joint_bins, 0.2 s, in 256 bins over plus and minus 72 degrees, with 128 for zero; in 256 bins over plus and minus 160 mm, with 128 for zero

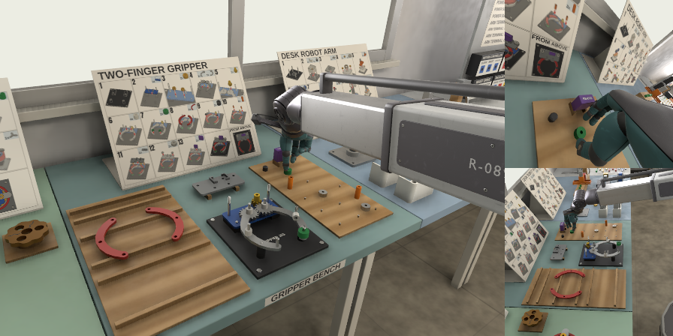R joints 7 78 223 -29 -51 52, 820 -156 35, 0 0 -100, 69 -72 0, 32, tips 15 24 122, 24 71 123, 6 71 122, -9 31 79, -18 32 70. Torso joints 637. Base. Camera 83 401 510, 75 -45 -48, -49 -87 5

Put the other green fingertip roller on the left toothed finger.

128 127 128 128 129 128 89 128 128 128 128 128 128 128 128 128 128 128 128 128 128 128 128 128 128 128
